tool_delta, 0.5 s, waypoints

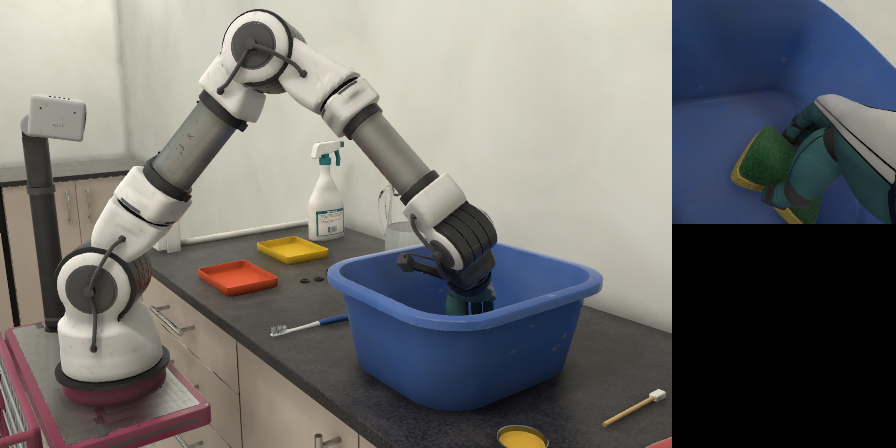R 195 420 933, 0 100 0, 39 0 92, 44, tips 16 12 124, 21 71 126, 4 69 126, -13 66 122. Camera 445, 0 23 97, 100 2 0

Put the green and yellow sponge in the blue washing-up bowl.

R500500500500500500552t499462490i500554485m500550490r500542495
